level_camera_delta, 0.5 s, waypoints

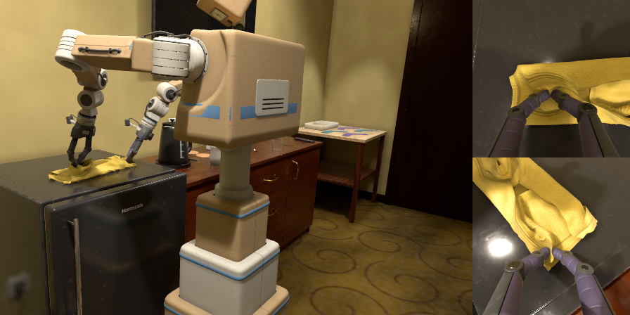R -414 348 1440, -46 87 -17, -35 0 94, 0, tips 0 -9 147, 0 6 148. L -548 325 1269, -29 95 13, 43 0 90, 0, tips 0 8 147, 0 -9 148. Base. Camera 1232, 1 22 98, 100 -5 0

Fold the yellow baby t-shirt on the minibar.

R507495497501497498500t500532478i500456466 L534477485497500495500t500482490i500526486 B500500500
